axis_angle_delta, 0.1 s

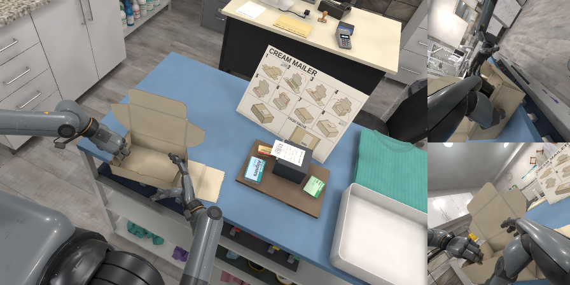R 476 -91 938, 6 99 -15, 97 -2 25, 96, tips 17 -29 114, 31 121 113, 6 123 115, -20 122 111. L 521 88 909, 33 -7 -94, 10 99 -4, 3, tips 18 -38 122, 25 -59 123, 6 -56 123, -14 -42 56. Base. Camera 15 -315 1767, 62 10 -78, 31 -94 12

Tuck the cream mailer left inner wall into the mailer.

right position: -1.6 0.1 0.0; rotation: 0.37 0.41 0.84 0.1; thumb: 0.0 0.0 0.0; index: 0.0 0.0 0.1; middle: 0.0 0.0 0.0; ring: 0.0 0.0 0.0
left position: -0.2 0.2 0.0; gripper: 0.0; thumb: 0.1 -2.6 -1.3; index: -0.1 1.4 -0.6; middle: 0.0 1.5 -0.8; ring: 0.0 0.0 0.0
base: 0.0 0.0 0.0
